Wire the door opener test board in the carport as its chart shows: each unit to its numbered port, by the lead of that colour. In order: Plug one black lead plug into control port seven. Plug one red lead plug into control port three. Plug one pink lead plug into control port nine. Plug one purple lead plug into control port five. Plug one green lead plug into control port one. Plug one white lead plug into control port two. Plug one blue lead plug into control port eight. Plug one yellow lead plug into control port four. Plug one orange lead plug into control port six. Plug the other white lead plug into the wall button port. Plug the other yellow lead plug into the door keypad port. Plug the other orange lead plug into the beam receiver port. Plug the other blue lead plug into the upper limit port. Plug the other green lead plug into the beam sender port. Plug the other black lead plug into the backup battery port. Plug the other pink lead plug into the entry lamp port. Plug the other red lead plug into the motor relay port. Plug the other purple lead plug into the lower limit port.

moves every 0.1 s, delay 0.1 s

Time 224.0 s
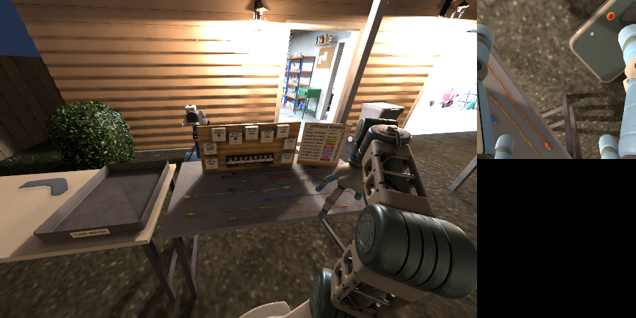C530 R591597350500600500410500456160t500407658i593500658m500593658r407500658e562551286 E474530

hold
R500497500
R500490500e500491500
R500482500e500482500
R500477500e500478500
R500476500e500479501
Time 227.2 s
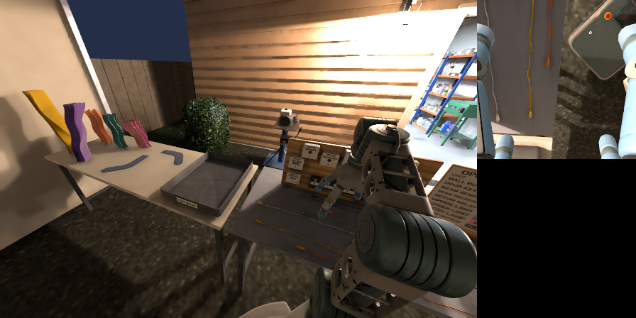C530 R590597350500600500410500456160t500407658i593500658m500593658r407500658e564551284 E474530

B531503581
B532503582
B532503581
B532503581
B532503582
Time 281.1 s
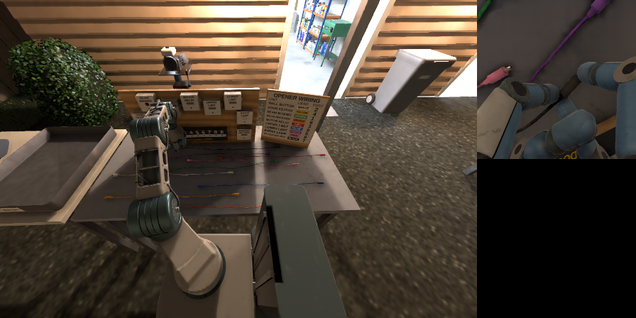C548 R415665427501600500484500599002t500491657i543500658m500512656r524500599e429581359 E410548

hold
Ri491500500
hold
Ri491500500
Ri491500500
Ri490500499
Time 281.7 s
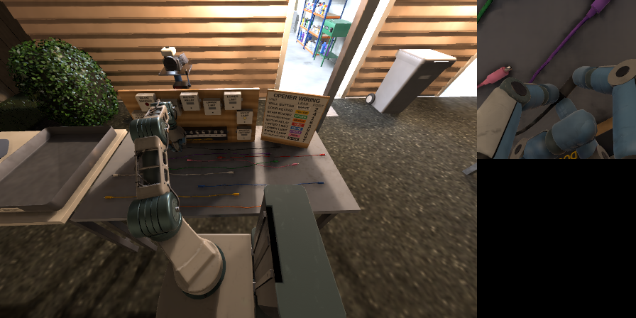C548 R415665427501600500484501599002t500491657i536500658m500512656r524500599e429581359 E410548

Ri490500498
hold
hold
hold
hold
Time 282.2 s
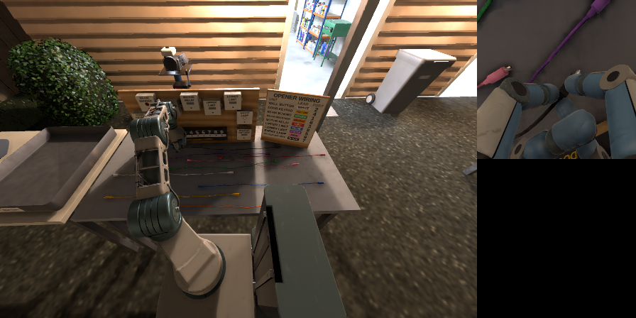C548 R415665427501600500484501599002t500491657i526500657m500512656r524500599e429581359 E410548

Ri494500501
hold
Ri494500501
Ri494500500
Ri494500499
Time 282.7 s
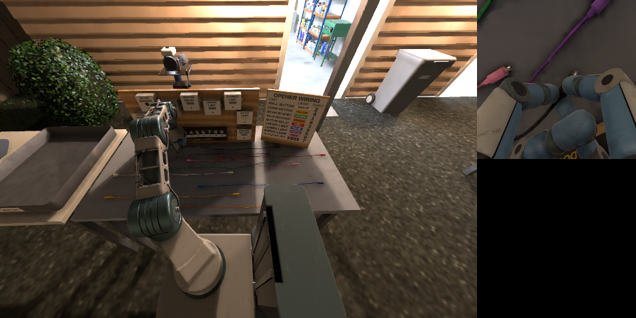C548 R415665427501600500484500599002t500491657i522500658m500512656r524500599e429581359 E410548

Ri496500498
hold
hold
hold
R500493500
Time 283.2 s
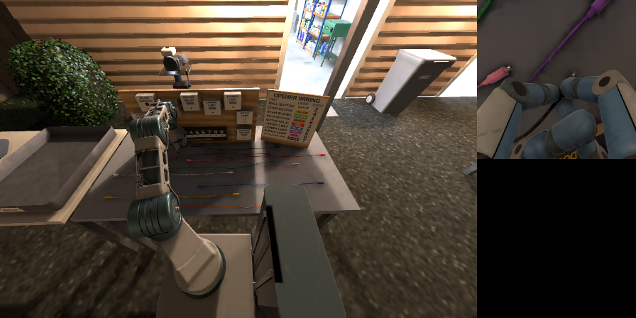C548 R415665427501600500484501599002t500491657i520500658m500512656r524500599e429581359 E410548

R500485499
R503473499500503502500
R507465498500507504500
R515469497500515507500
R521479495500522511500
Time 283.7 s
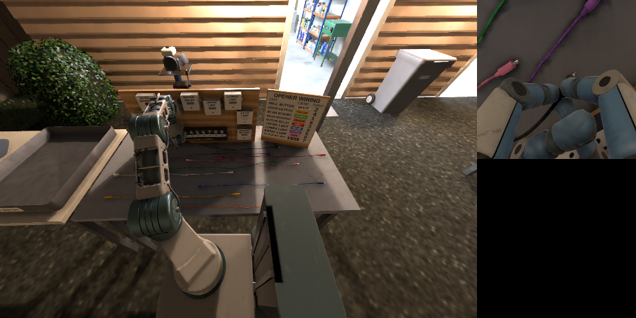C548 R416654427498600500489500599002t500491657i519500658m500512656r524500599e432576357 E410548

R525488494500525513500
R526491492501525513500
R525493492503525513500
R524493492504525513500
R524493492505525513500
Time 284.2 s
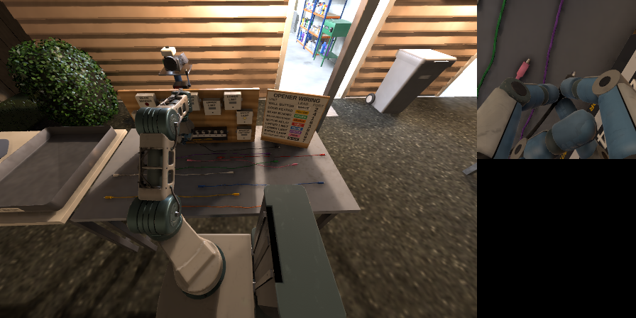C548 R428647424479597508532499595002t500491657i519500658m500512656r524500599e446566350 E410548

R524493492506525512500
R523493491507525511500
R523493491508525510500
R523493491509525508500
R522493491510525507500
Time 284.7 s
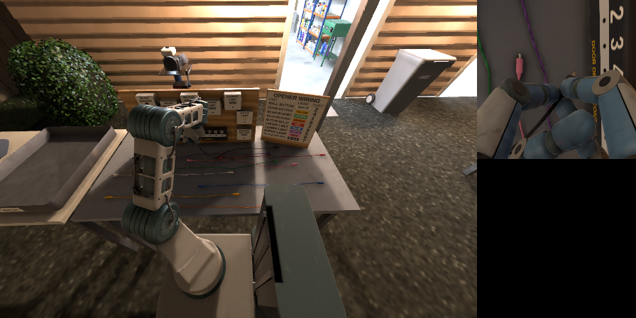C548 R440643420468589533572500569002t500491657i519500658m500512656r524500599e452557335 E410548

R521494491510525506500
R521494492511525505500
R521495494512525504500
R520499497512524503500
R515507506510520502500
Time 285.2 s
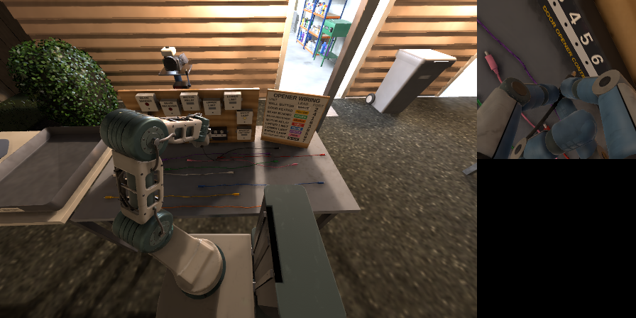C548 R453639417481575563596500529002t500491657i519500658m500512656r524500599e448551319 E410548

R510515516507515501500
R505518520504509500500
R502517520
R500515516
R499511513500500499500
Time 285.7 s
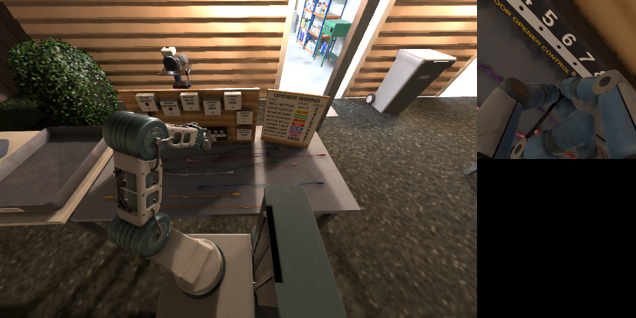C548 R458646424496567574600501505002t500491657i519500657m500512656r524500599e448555324 E410548

R499506507
hold
hold
hold
R500501504499500500500
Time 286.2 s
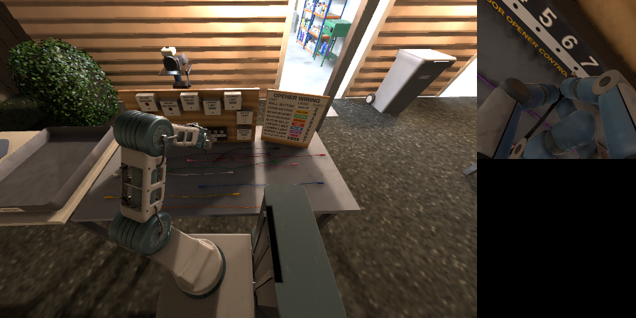C548 R458649427496567574600500505002t500491657i519500657m500512656r524500599e448557328 E410548

R501503508498500500500
R502505510497499500500
R502506509
R502505507
R502505504
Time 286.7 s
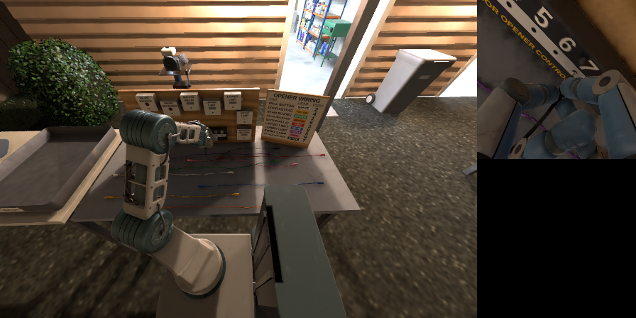C548 R459651431496569572600500506002t500491657i519500657m500512656r524500599e449558332 E410548

R502504503
R502504503
R501504504
R501502505i504500500
R500500505500500500500i507500501
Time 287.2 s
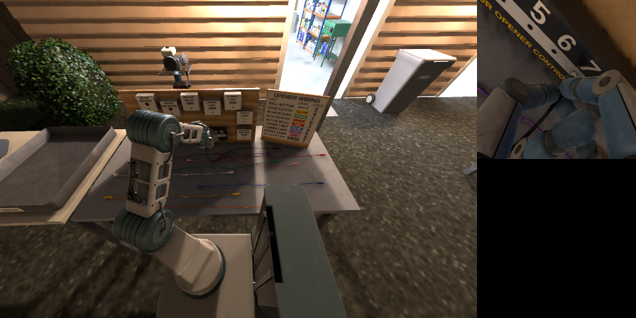C548 R460653433496569572600500506002t500491657i519500657m500512656r524500599e451560334 E410548

R499499505i508500501
Ri507500501
Ri499500500
hold
hold
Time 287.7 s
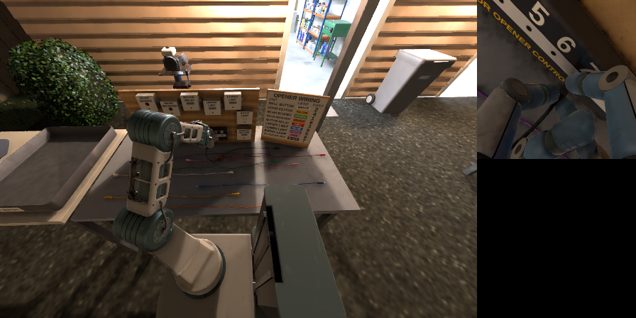C548 R460654434496570571600500506002t500491657i527500658m500512656r524500599e451561335 E410548

R500499504
R500498505500500500500
R500498506
R500498508500499500500
R500498509
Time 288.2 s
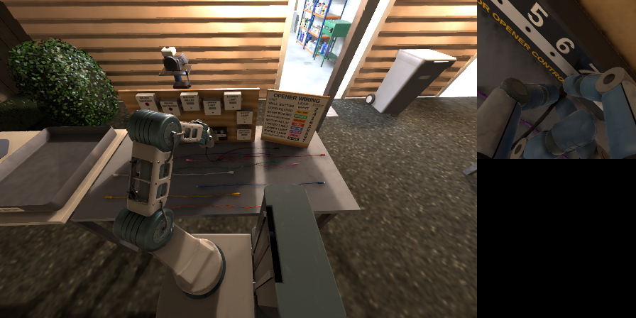C548 R460653434496570571600500506002t500491657i523500658m500512656r524500599e451561336 E410548

R500498509500499500500
R500498509i499500500
R500498509
R499499507
hold
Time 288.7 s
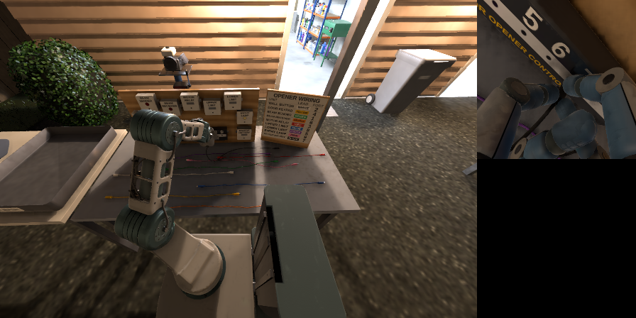C548 R460653436495571570600500507002t500491657i523500658m500512656r524500599e451561337 E410548

hold
R500499504
R500499502
R500500500
R500500499
hold
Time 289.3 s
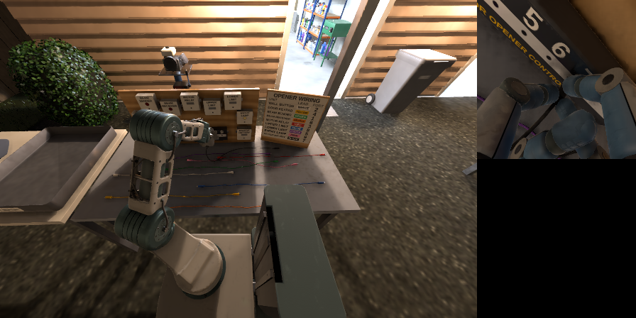C548 R460653436495571570600500507002t500491657i523500658m500512656r524500599e451561336 E410548

hold
Rt500491500m500506500
Rt500491499
Rt500491499m500506500
R500500500499500500500t500492501m500507501
Rt500496501m500504501
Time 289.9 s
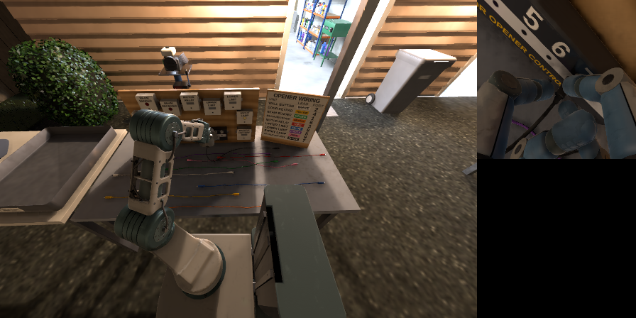C548 R460653436495571571600500507016t500482656i523500658m500517656r524500599e451561336 E410548

Rt500500501m500502501
hold
hold
Rm500499500
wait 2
R500495495
R500489489
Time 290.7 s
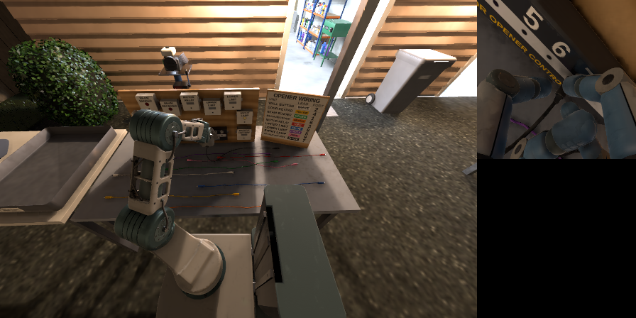C548 R460653436495571570600500507021t500480657i523500658m500520657r524500599e451561336 E410548

R499481481499498499500
R496476476497495499500
R485477479494487499500
R475483486490480498500
R470490494488476497500
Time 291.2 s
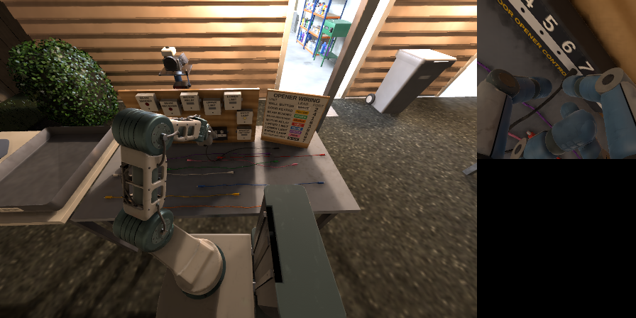C548 R457643426489574566599499517021t500480657i523500658m500520657r524500599e449554326 E410548

R468494497487475496500
R468495498488475495500
R467495498488475494500
R466496498489475493500
R466498499490475492500
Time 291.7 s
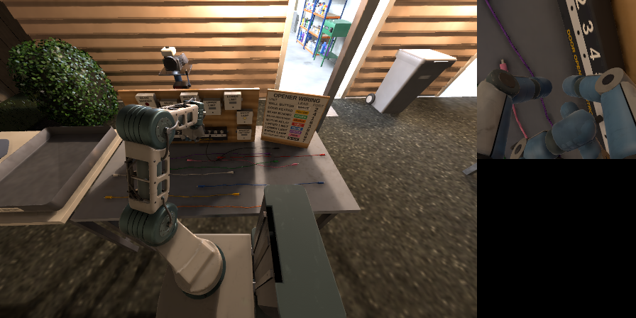C548 R439640423473588539581499558021t500480657i522500658m500520657r524500599e449555333 E410548

R466501499491475491500
R466503498492475490500
R465505498494476490500
R464507498495476489500
R465508498495476488500
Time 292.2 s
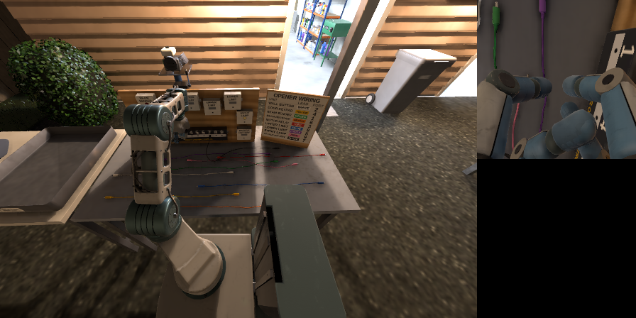C548 R421641421477597512546500589021t500480657i522500658m500520657r524500599e443561344 E410548

R465508497496476488500e469522513
R465510497498475488500
R465514496499476488500
R472523496500481490500
R480531497501486492500
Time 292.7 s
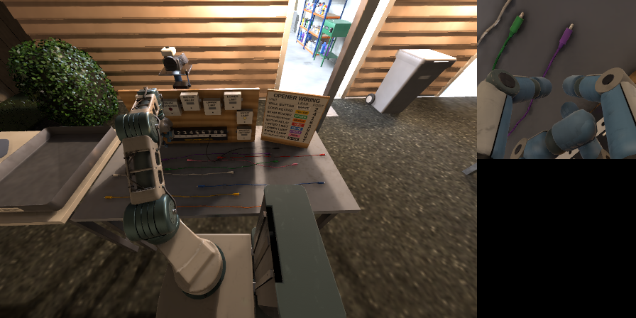C548 R403646419497600500502500600021t500480657i522500658m500520657r524500599e426572351 E410548

R490532499501492495500
R496530500501496497500
R501524500501499499500
R500517500
R500509500
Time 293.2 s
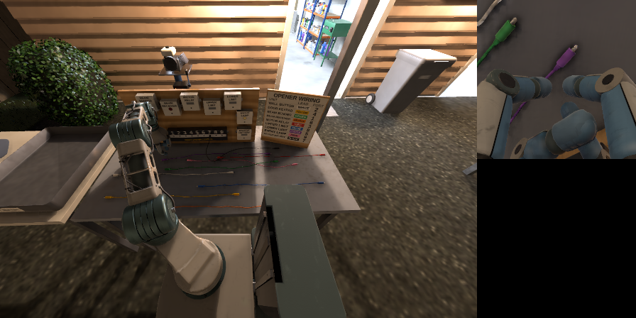C548 R397662418505600500487501599021t500480657i522500658m500520657r524500599e418580352 E410548

hold
hold
hold
Rt500504500i506500499m500496500
hold
Ri506500499
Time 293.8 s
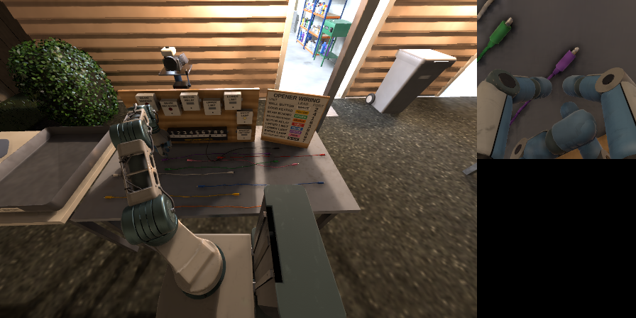C548 R397664418505600501487500599019t500481657i524500658m500519657r524500599e418580353 E410548

Ri508500500
Rt500501500i509500500
Ri510500500
Ri510500500
hold
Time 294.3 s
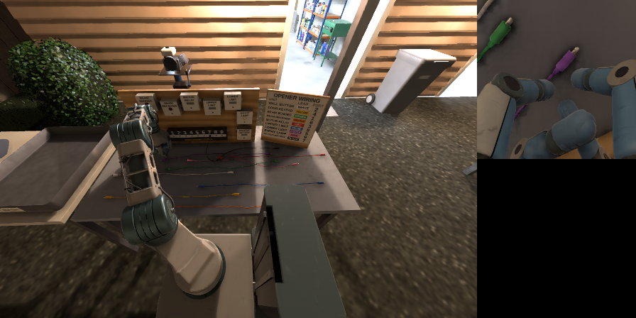C548 R397664418505600501487500599013t500484657i536500657m500516657r524500599e418580353 E410548

hold
hold
R499504497500498500500
R498509494500496500500
R496513493500494500500
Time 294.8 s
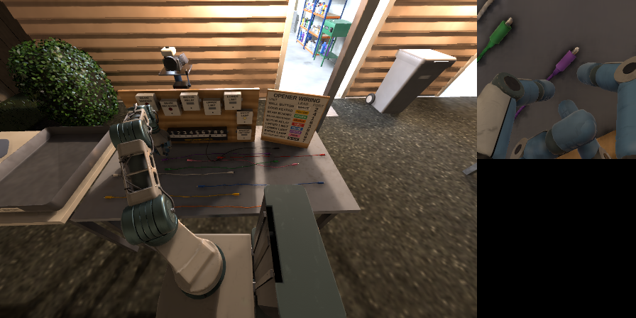C548 R397665418505600501486500599013t500484657i543500657m500516657r524500599e418580352 E410548

R496514493500494500500
R497512495500496500500
R499508498
R499505500
R499504500
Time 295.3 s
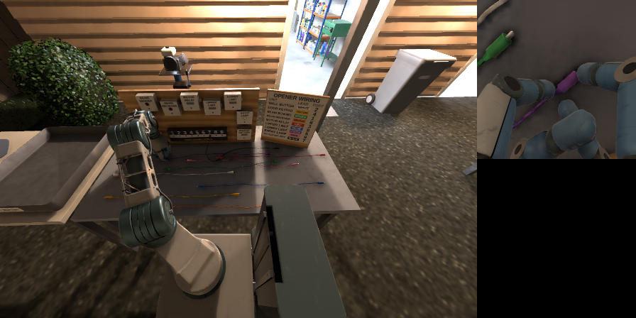C548 R395671415505600501479500598013t500484657i543500657m500516657r524500599e416581352 E410548

Ri500500501
hold
Ri499500501
hold
hold
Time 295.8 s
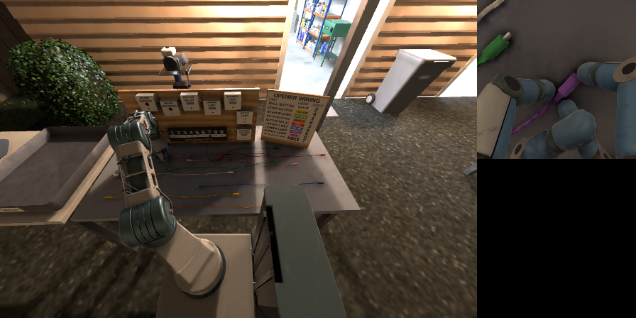C548 R395672415505600501479500598013t500484657i543500658m500516657r524500599e416581352 E410548

hold
R501501500500500501500
R501501500500500502500i500500499
R501501500500500502500i501500499
R500501500499500502500
Ri502500500
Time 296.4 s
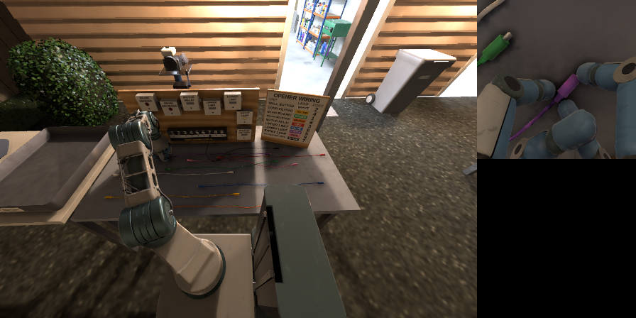C548 R395672415503600501479500598013t500484657i543500657m500516657r524500599e417581352 E410548

Ri501500500
hold
Ri499500501
Ri498500501
Rt500504500m500496499
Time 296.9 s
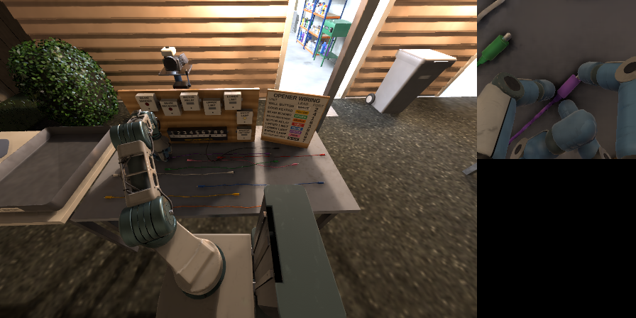C548 R395672415501600500479500598013t500484657i544500657m500516657r524500599e418581352 E410548

Ri498500501
Rt500505499i498500500m500496499
Rt500506498m500495498
Rt500507497i501500499m500495498
Rt500507497i502500499m500495497
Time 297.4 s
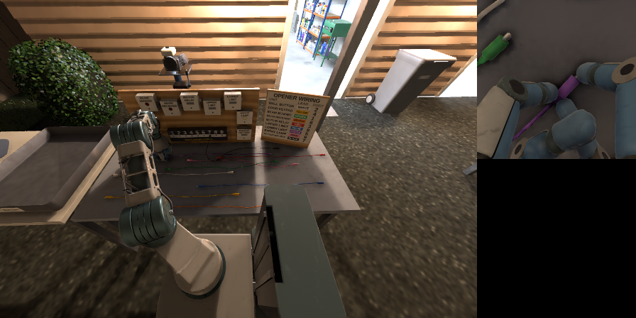C548 R395672415501600500479500598004t500489657i542500658m500512656r524500599e418581352 E410548

Rt500507497
Rt500505498m500494497
hold
Ri499500500
hold
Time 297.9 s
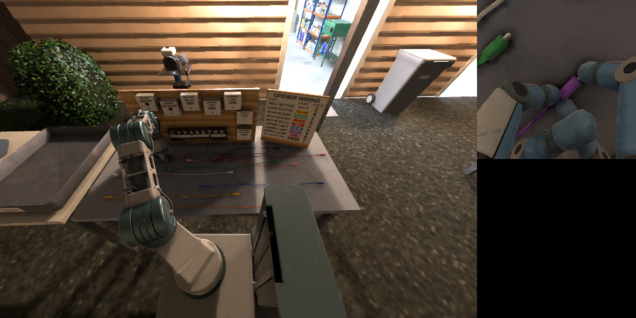C548 R395672415502600500479500598002t500492656i544500657m500513656r524500599e418581352 E410548

hold
R500497500
R500493500
R500487500
R500484500
R500486500
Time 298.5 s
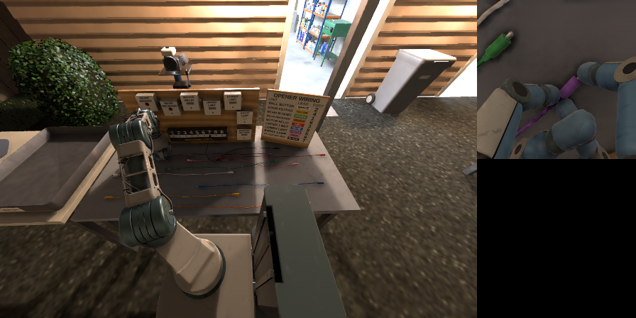C548 R395669415501600500479500598002t500492656i543500657m500513656r524500599e418580352 E410548

R500490499
hold
hold
hold
hold
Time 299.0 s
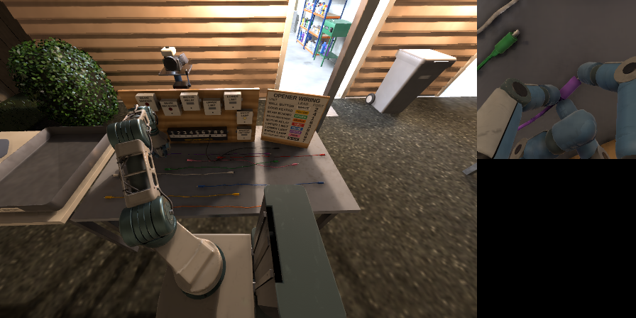C548 R395665415502600500479500598002t500492656i543500657m500513656r524500599e418578351 E410548

Ri492500501
hold
Ri491500500
Ri491500499
Ri488500498
Ri489500497
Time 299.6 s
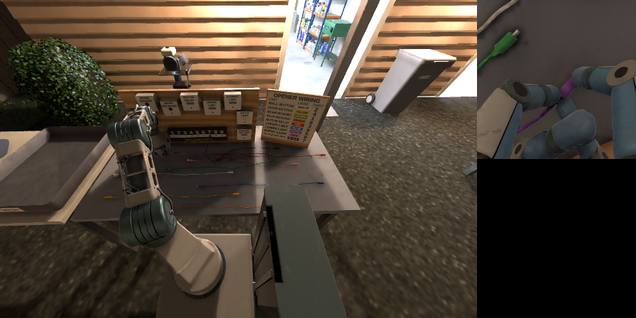C548 R395665415502600500479500598002t500492656i534500658m500513656r524500599e418578351 E410548

hold
Ri505500500
Ri508500501
Ri510500501
Ri503500500
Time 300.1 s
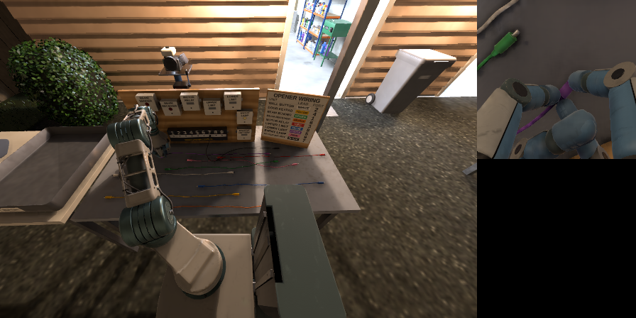C548 R395665415502600500479500598001t500492656i533500657m500513656r524500599e418578351 E410548

Ri498500500
Ri496500500
Ri494500501
Ri493500501
Ri492500500
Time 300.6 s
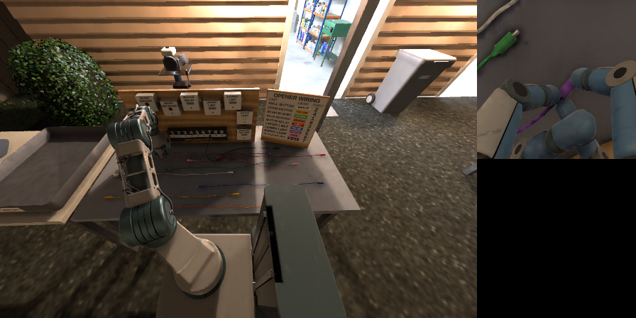C548 R395665415502600500479500598001t500492656i534500658m500513656r524500599e418578351 E410548

Ri491500499
Ri491500499
Ri491500499
hold
hold
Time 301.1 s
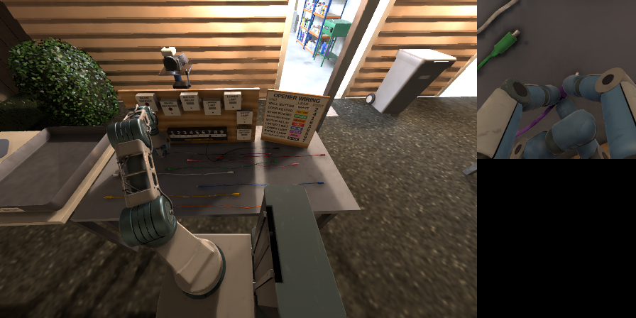C548 R395665415502600500479500598001t500492656i522500658m500513656r524500599e418578351 E410548

hold
hold
R500496500500502501500
R500490500500505503500
R501482500500511505500
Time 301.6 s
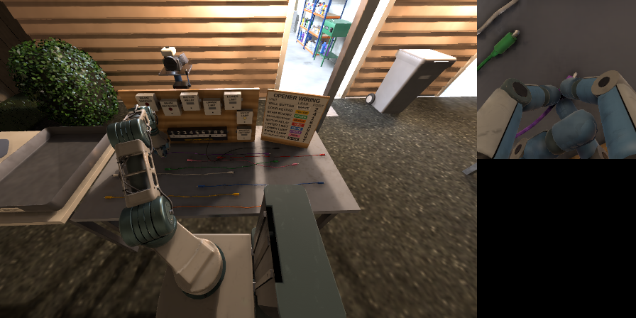C548 R395664415501600500480500598001t500493656i519500658m500512656r524500599e419577351 E410548

R503476500499516507500
R506473500499520509500
R512473500500524511500
R518476499501525511500
R523479499502525511500
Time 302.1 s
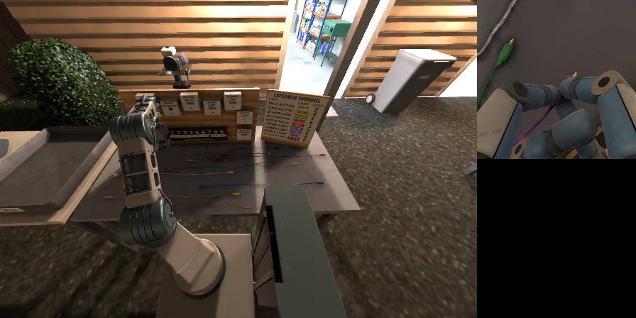C548 R397652415487599502512499599001t500493656i519500658m500512656r524500599e427570348 E410548

R525483500503525511500
R527485499504525511500
R527486499505525510500
R527486499506524509500
R526488499506524508500
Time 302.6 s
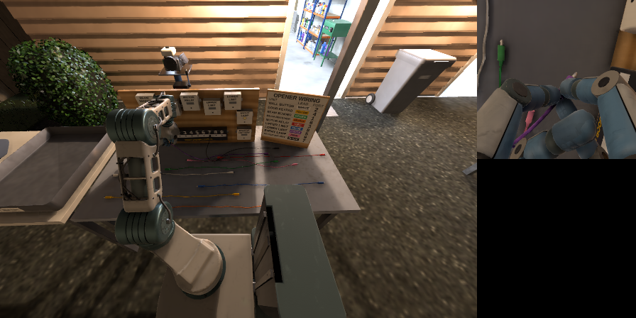C548 R410643415472594519556500583001t500493656i518500658m500512656r524500599e437559336 E410548

R526490498507525507500
R526493498508525506500
R525494498509524506500
R525496499510525505500
R525497500510525503500
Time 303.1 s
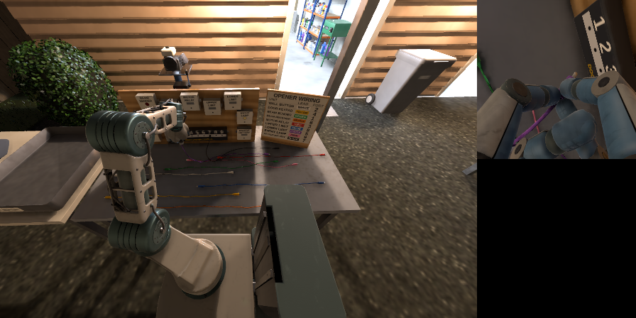C548 R425637415474586545587500549001t500493656i518500658m500512656r524500599e440552321 E410548

R524500502510524502500
R522504506510523502500
R517512512508518501500
R510518517505512500500
R505520520503507499500
